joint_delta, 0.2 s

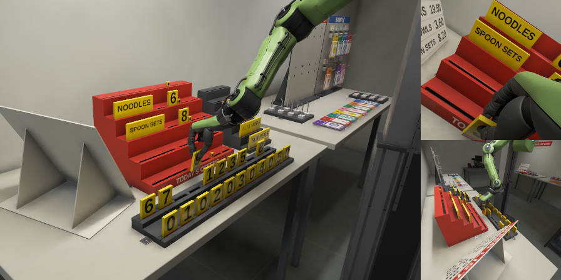R joints -36 48 78 -57 126, 140 -618 106, 3 -14 -99, -20 -97 13, 3, tips 15 38 124, 24 55 125, 7 57 125, -10 40 60. Torso joints 933. Base. Camera 1010 -225 526, -86 -35 -36, -40 91 7

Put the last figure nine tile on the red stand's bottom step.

R429516495546562497t502514495i498492497m499495498r500500498 B500500500
